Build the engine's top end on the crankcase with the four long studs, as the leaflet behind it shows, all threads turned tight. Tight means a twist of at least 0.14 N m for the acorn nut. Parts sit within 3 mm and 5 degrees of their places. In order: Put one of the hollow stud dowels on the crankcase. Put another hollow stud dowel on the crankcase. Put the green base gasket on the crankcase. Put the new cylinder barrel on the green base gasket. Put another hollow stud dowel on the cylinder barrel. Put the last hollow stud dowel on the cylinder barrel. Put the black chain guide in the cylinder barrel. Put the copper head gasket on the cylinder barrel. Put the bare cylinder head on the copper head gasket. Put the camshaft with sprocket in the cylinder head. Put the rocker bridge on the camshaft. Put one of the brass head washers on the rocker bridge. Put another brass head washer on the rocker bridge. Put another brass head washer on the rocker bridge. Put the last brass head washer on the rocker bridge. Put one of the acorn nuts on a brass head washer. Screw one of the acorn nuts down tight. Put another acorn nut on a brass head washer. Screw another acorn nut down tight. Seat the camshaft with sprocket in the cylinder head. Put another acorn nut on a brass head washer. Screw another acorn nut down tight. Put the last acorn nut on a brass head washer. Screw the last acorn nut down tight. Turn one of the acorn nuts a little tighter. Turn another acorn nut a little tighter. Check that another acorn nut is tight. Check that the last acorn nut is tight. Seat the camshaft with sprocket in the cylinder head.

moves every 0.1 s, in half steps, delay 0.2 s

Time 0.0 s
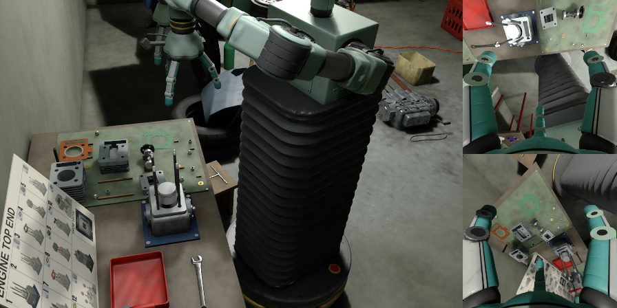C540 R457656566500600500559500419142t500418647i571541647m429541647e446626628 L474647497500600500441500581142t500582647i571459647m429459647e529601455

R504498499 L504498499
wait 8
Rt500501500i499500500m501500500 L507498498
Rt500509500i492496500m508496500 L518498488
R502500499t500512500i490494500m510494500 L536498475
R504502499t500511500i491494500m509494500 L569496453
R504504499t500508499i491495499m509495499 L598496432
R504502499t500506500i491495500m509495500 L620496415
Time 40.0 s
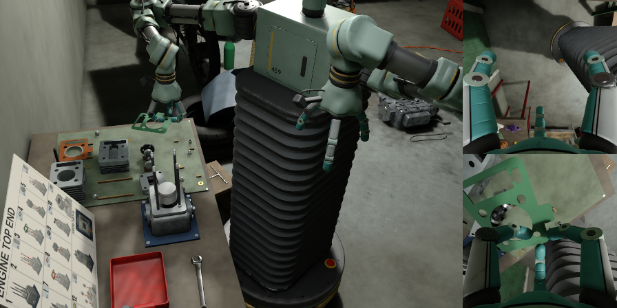C540 R454710548500600500589500546026t500478632i518510632m483510632e430647614 L558647442500600500428500570142t500582647i571459647m429459647e622610427

R526430382500550500500m505494496
R527434380500550500500
R525438379498550499500
R526440377498550499500
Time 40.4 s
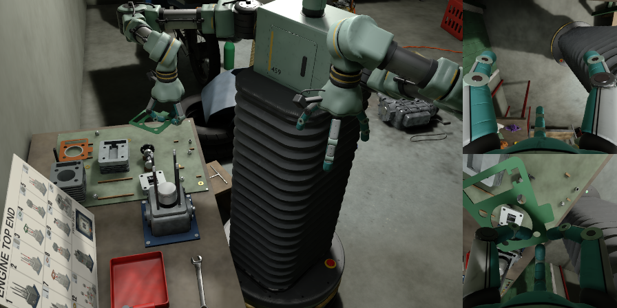C540 R458696527500600501598500517026t500478632i518510632m483510632e426643588 L558646442500600500428500570142t500582647i571459647m429459647e623610427

R526444377500548500500
R527448375500546500500
R526454373500544500500
R526458373497542501500
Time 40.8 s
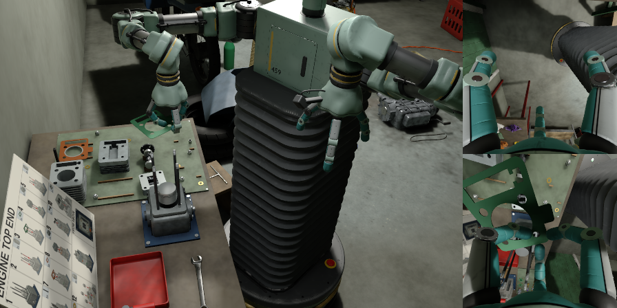C540 R463686504500600501599500486026t500478633i517510632m482510632e428639563 L558647442500600500428500570142t500582647i571459647m429459647e623610427

R526466373497540501500
R526476377497534501500
R523494391499526502500
R517510413499518502500
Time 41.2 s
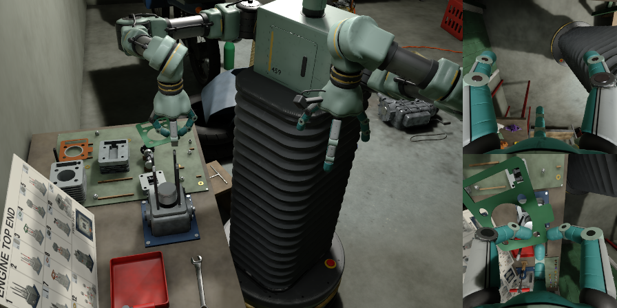C540 R468678480501600501591500459026t500478633i517510632m482510632e437634541 L558647441500600500428500570142t500582647i571459647m429459647e623610427

R510520447497510501500
R504524478
R499518497
hold
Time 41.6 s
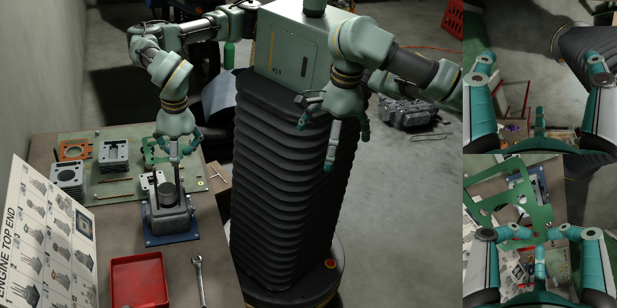C540 R471679462500600501585500447026t500478633i517510632m482510632e447633527 L558647441500600500428500570142t500582647i571459647m429459647e623610427

R500502504
hold
Ri495496497
hold
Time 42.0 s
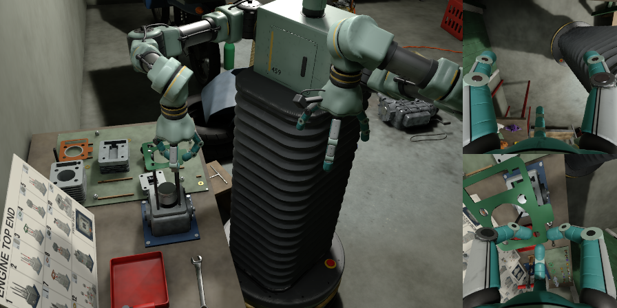C540 R471682462500600500585500447026t500478633i517510632m482510632e447635527 L558646442500600500428500570142t500582647i571459647m429459647e623610427

hold
hold
hold
hold
hold
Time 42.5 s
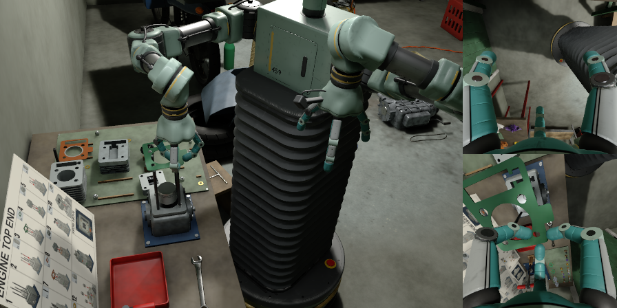C540 R471682461500600500585500447026t500478633i518510632m483510632e447635527 L558647442500600500428500570142t500582647i571459647m429459647e623610427

R499496506
hold
hold
Rt500506496i496496498m504494497
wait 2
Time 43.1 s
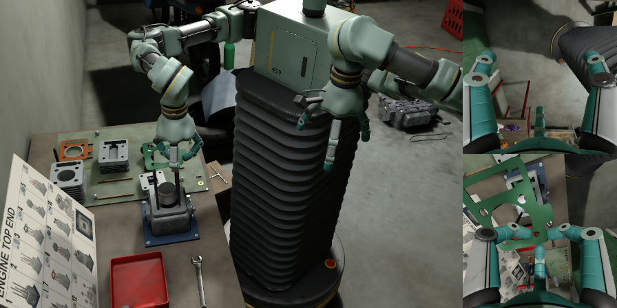C540 R471682462500600500585500447026t500478633i518510632m483510632e447635527 L558647441500600500428500570142t500582647i571459647m429459647e623610427

R502504501503506504500
R503510499505510504500
R503514499505510504500
R502516501
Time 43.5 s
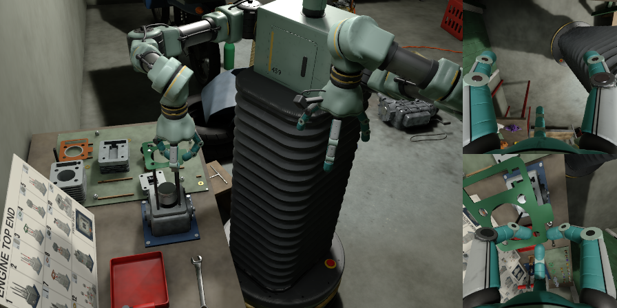C540 R471682462500600500585500447026t500477632i517510632m482509632e447635527 L558647442500600500428500570142t500582647i571459647m429459647e623610427

R501524503
R500534504
R500550504
R500562504
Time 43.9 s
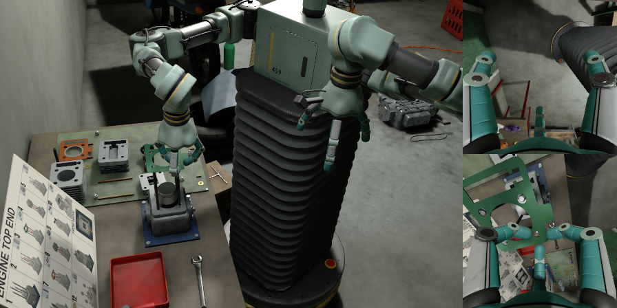C540 R472685461498600503582503443026t500477632i517510632m482509632e448637525 L558647441500600500428500570142t500582647i571459647m429459647e623610427

R501572503
R501572503
R500560504
R500542504
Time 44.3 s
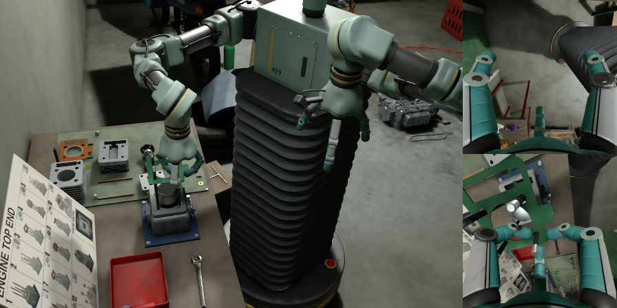C540 R472696461498600503582503443026t500477632i517510632m482509632e448644526 L558647442500600500428500570142t500582647i571459647m429459647e623610427

R500522504
hold
hold
hold
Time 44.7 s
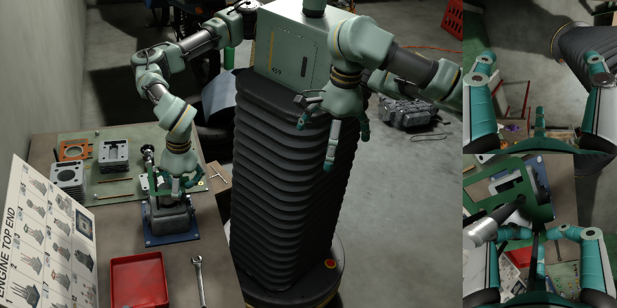C540 R472706461498600503582503443026t500477632i517510632m482509632e448651526 L558647441500600500428500570142t500582647i571459647m429459647e623610427

Rt500505497i497497498m503495498
Rt500502499i499499499m501498499
Rt500499500i501500500m499500500
Rt500498500i502501500m498501500
Rt500496500i504502500m497502500
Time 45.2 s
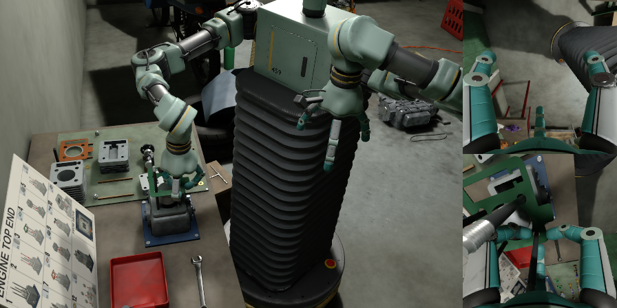C540 R472706461498600503582503443026t500477633i517510632m482509632e448651526 L558647441500600500428500570142t500582647i571459647m429459647e623610427

Rt500494500i507504500m493504500
Ri506504500m494504500
hold
hold
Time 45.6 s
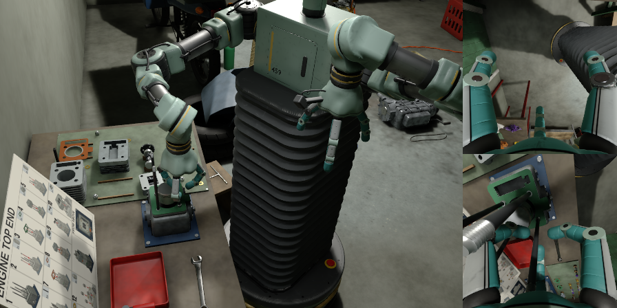C540 R472706461498600503582503443033t500473633i521511632m479511632e448651526 L558647441500600500428500570142t500582647i571459647m429459647e623610427

hold
R499476502
R499450502498500499500
R501412503e497452496
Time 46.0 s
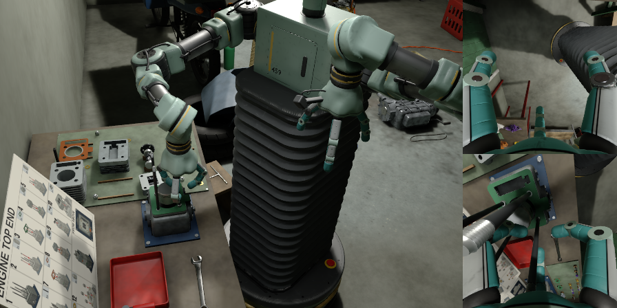C540 R472706461498600503582503443042t500470633i525514632m475514632e448651526 L558647441500600500428500570142t500582647i571459647m429459647e623610427

R500388504496500498500
R500376504
R500380504497500496500
R503406504
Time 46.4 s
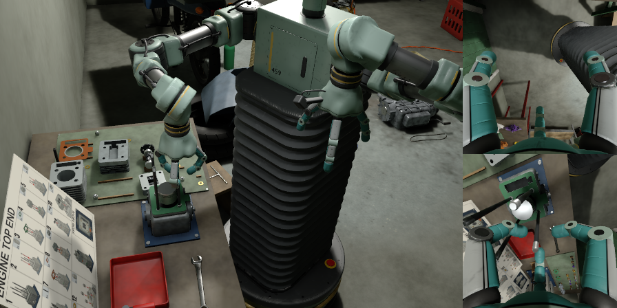C540 R472690461499600501582502443042t500470633i525514632m475514632e447643526 L558647441500600500428500570142t500582647i571459647m429459647e623610427

R501436503
R501468503
hold
R500496504
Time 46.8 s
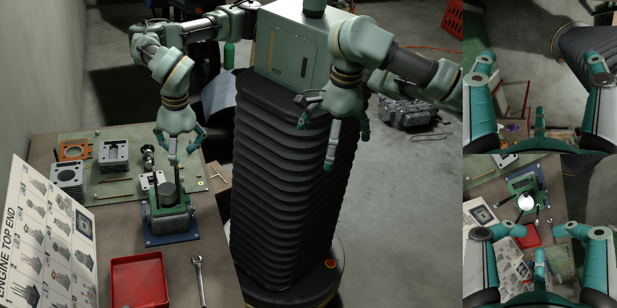C540 R472675461500600500582500443042t500470633i525514632m475514632e448631526 L558647442500600500428500570142t500582647i571459647m429459647e623610427

hold
hold
B502503501
B507512504
B513525508
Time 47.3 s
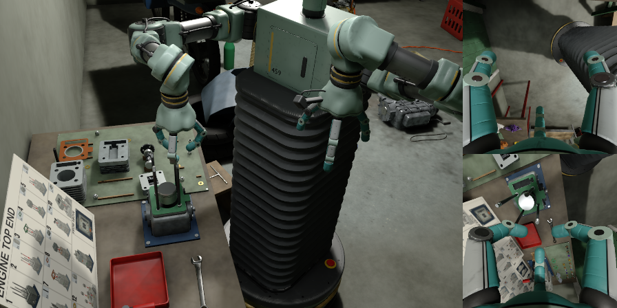C540 R472674461500600500582500443042t500470633i525514632m475514632e448630526 L558647442500600500428500570142t500582647i571459647m429459647e623610427

B519538512
B524547515
B527552516
B527553517
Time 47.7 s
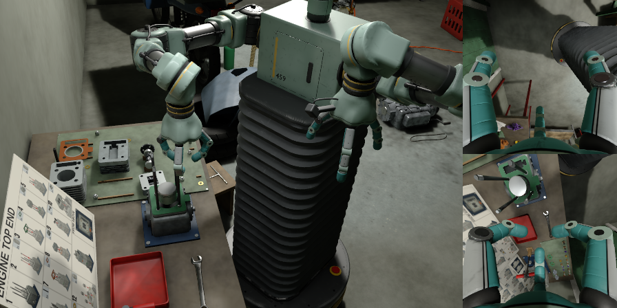C540 R478674447500600500584500445042t500470633i525514632m475514632e452630513 L564646430500600500426500568142t500582647i571459647m429459647e629611419

B525549516
B522541513
B516531510
B509518506
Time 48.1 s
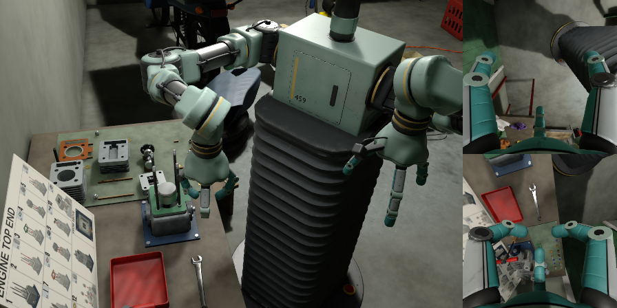C540 R493674418500600501586501449042t500470633i525514632m475514632e462630484 L580647404500600501423499564142t500582647i571459647m429459647e644610398

hold
hold
hold
hold
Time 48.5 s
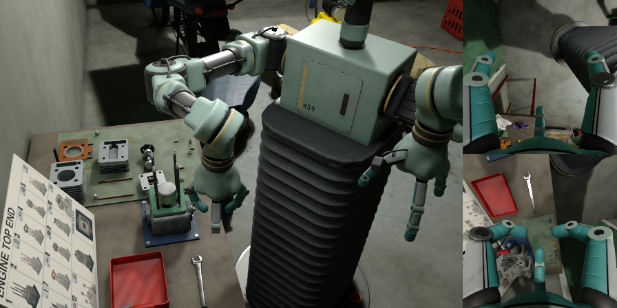C540 R497674411500600501587501451042t500470633i525514632m475514632e466630474 L584647398500600500422500563142t500582647i571459647m429459647e649610390

hold
hold
hold
hold
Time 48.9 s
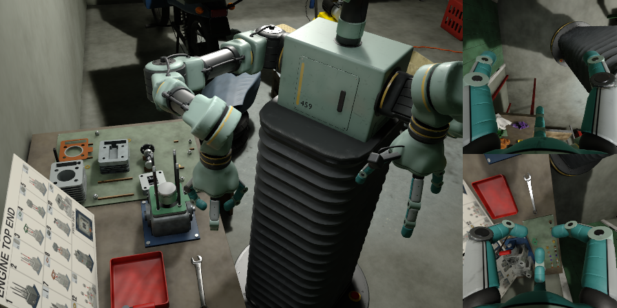C540 R496674411500600500587500451042t500470633i525514632m475514632e467630473 L584647399500600500422500563142t500582647i571459647m429459647e650610391

hold
hold
hold
hold
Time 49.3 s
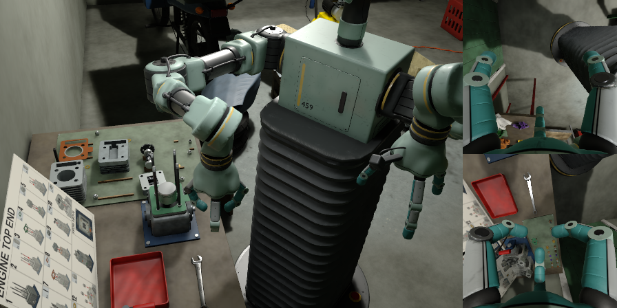C540 R496674411500600500587500450042t500470633i525514632m475514632e467630473 L584646399500600500422500563142t500582647i571459647m429459647e650610391

R496492514t500496502i506503504m495504504
R488484535500498500500t500493508i513508514m487508514
R471478569500492500500t500478513i519511513m482511513
R457480600500484500500t500474511i522513509m477513509
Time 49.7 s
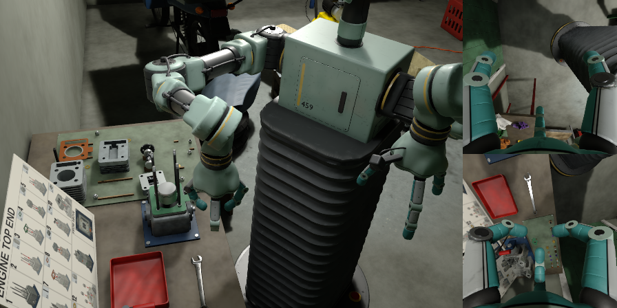C540 R496673412500600500587500451047t500469634i528516635m473516634e466630473 L584647399500600500422500563142t500582647i571459647m429459647e650610391

R439484622500478500500t500470506i523513503m477513503
R428490629500474500500t500479502i518511501m481511501
R418494630501470498500t500487500
R412498627501466498500
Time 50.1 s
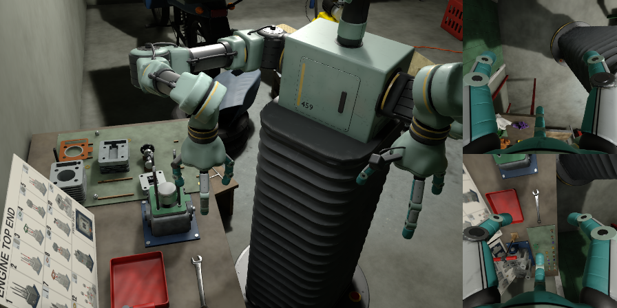C540 R487670430499600500592500460108t500438647i554531647m446531647e456628486 L584647399500600500422500563142t500582647i571459647m429459647e650610391

R405502620501464498500
R401506615500462500500
R393510609502460501500
R389512604502458501500
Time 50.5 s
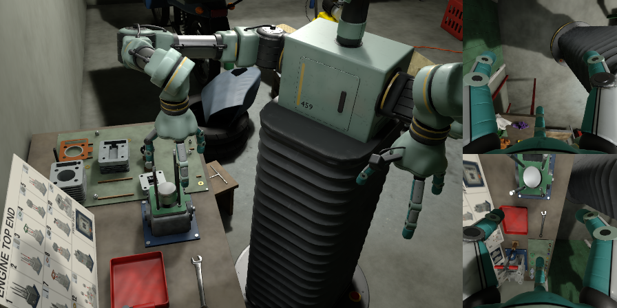C540 R471671452500600500598500480125t500430647i561535647m439535647e443628511 L584647399500600500422500563142t500582647i571459647m429459647e650610391

R383516598500458500500
R382520593500458500500
R377524585500458500500
R374528578502458501500
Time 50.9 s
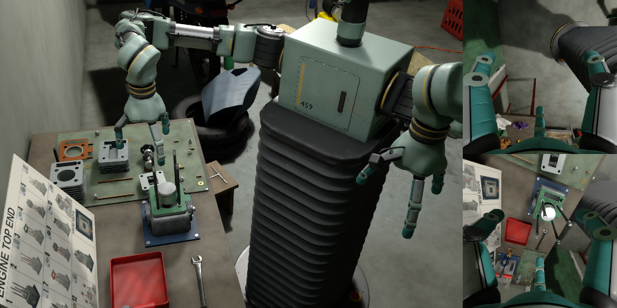C540 R450674470500600500600500506125t500430647i561535647m439535647e439627536 L584646399500600500422500563142t500582647i571459647m429459647e650610391

R370534569501458503500
R369538564501458503500
R369546555499460502500
R370552550499462502500
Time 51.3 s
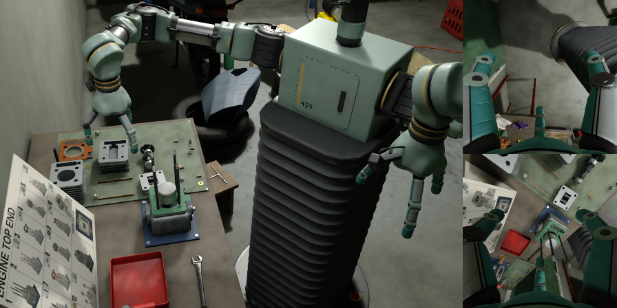C540 R427679484500600500595500532125t500430647i561535647m439535647e440629552 L584646399500600500422500563142t500582647i571459647m429459647e650610391

R371562540499464502500
R376572533501464503500
R387586521501468503500
R405596515501472503500
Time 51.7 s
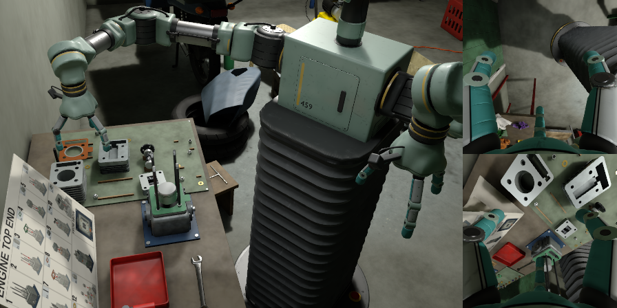C540 R402690493501600500585499553125t500430647i561535647m439535647e440632554 L584646399500600500422500563142t500582647i571459647m429459647e650610391

R433594507499478502500
R460586501499484502500
R482564499
R494542499
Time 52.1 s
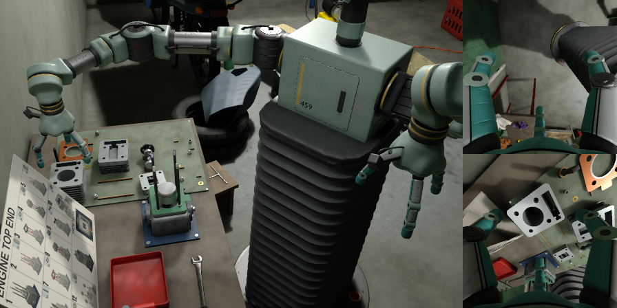C540 R385707496501600500575499566125t500430647i561535647m439535647e439639543 L583647399500600500422500563142t500582647i571459647m429459647e650610391

R501520498
R503508499
hold
hold
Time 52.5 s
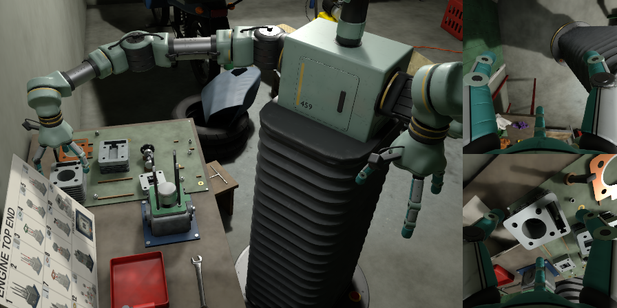C540 R384715496500600500573500568125t500430647i561535647m439535647e439644539 L584646399500600500422500563142t500582647i571459647m429459647e650610391

R504498500
hold
hold
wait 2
R504496500
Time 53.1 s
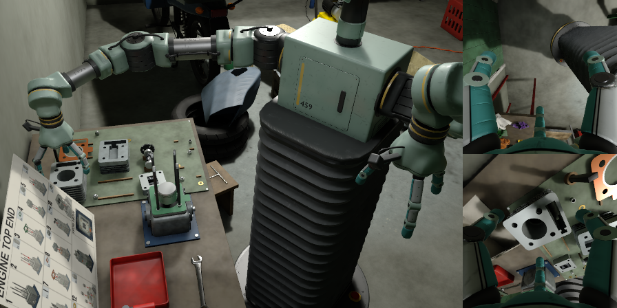C540 R384715496500600500573500568125t500430647i561535647m439535647e439645539 L584646399500600500422500563142t500582647i571459647m429459647e650610391

R505496499
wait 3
R503508499
R503520499
R503532499
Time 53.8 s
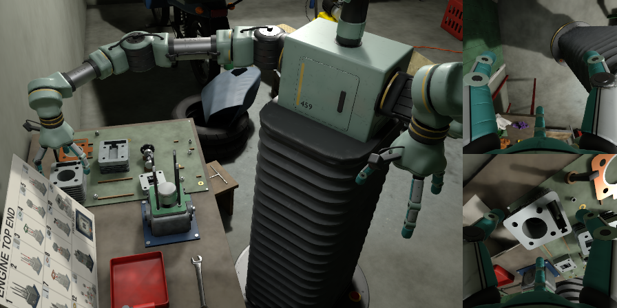C540 R384715495500600500573500568125t500430647i561535647m439535647e439645539 L584646399500600500422500563142t500582647i571459647m429459647e650610391

R503534499
R504532500
R504524500
R503512502
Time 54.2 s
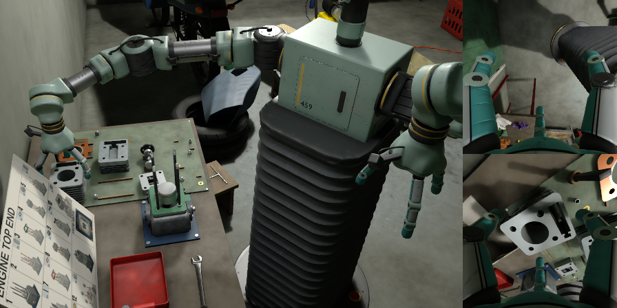C540 R384721495500600500573500568125t500430647i561535647m439535647e439647537 L584646399500600500422500563142t500582647i571459647m429459647e650610391

hold
hold
hold
Rt500506500i497498500m503498500
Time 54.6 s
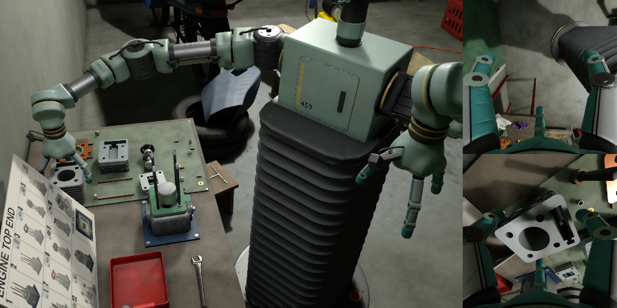C540 R384724495500600500573500568125t500430647i561535647m439535647e439649537 L584646399500600500422500563142t500582647i571459647m429459647e650610391

hold
Ri497498500m503498500
Ri497498500m504498500
Ri497498500
Rt500501500i497498500m504498500
Rt500502500i497498500m504498500
Rt500502500i496498500m504498500
Rt500503500i496498500m504498500
Rt500503500i501500500m504498500
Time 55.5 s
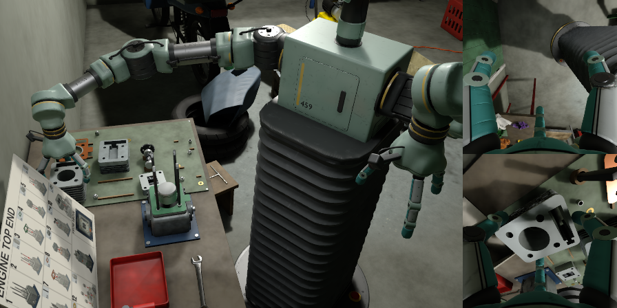C540 R384724495500600500573500568110t500437647i555532647m446531647e439649537 L584646399500600500422500563142t500582647i571459647m429459647e650610391

Rt500503500i501500500m499500500
Rt500504500i493496500m507496500
Rt500517499i475486498m523486498
Rt500529497i461477493m539477492
Rt500533495i457476490m542474489
R504496498t500533495i463479491m539473489
Rt500533495i469484492m536471489
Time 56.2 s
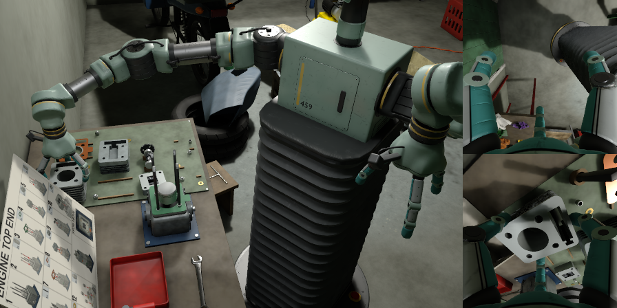C540 R384724495500600500573500568099t500441647i549528647m452531647e439649537 L583646399500600500422500563142t500582647i571459647m429459647e650610391

Ri471485493m535469489
Rm535468489
hold
R504486500m534466488
